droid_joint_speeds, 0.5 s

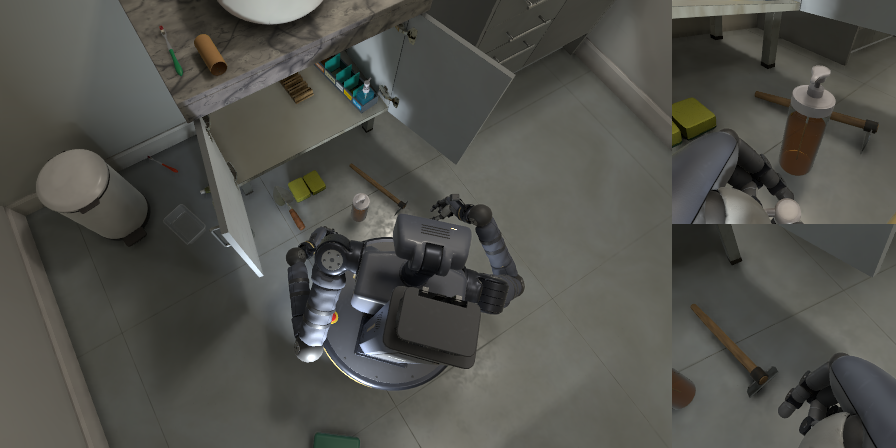R joints 21 33 -26 136 51 -97 72, 380 -80 273, -30 55 -78, 94 0 -35, 22, tips 14 22 124, 15 73 125, 6 44 74, -10 40 66, -21 39 59. L joints -57 0 35 137 79 -57 -10, 222 251 164, 18 -68 -71, -97 -25 0, 8, tips 16 -30 124, 15 -61 125, 7 -45 63, -10 -43 56, -22 -41 51. Torso joints 23. Base. Camera -214 162 1621, 32 7 -94, 25 -97 1

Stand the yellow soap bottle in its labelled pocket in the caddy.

[0.00, 0.00, 0.00, 0.00, 0.00, 0.00, 0.00, 0.78, 0.000, 0.000, 0.000, 0.000, 0.000, 0.000, 0.000, 0.000, 0.000, 0.000, 0.000, 0.000, 0.000, 0.000, 0.000, 0.00, 0.00, 0.00, 0.00, 0.00, 0.00, 0.00, 1.00, 0.000, 0.000, 0.000, 0.000, 0.000, 0.000, 0.000, 0.000, 0.000, 0.000, 0.000, 0.000, 0.000, 0.000, 0.000, 0.000, 0.000, 0.000, -0.049]
